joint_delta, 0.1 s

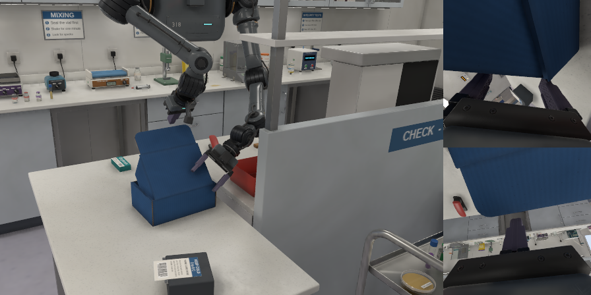R joints 92 23 -125 97 -75 36 -30, 306 -180 295, -67 -7 -74, 11 -99 0, 0. L joints 22 3 -41 57 -41 -11 55, 474 -123 122, 20 -79 -57, 47 59 -65, 90. Torso joints 728. Base. Camera 1613 -673 725, -82 44 -36, 46 89 3

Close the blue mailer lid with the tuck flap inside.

R477488483479519485489500 L491503497513512494494500 B500500500
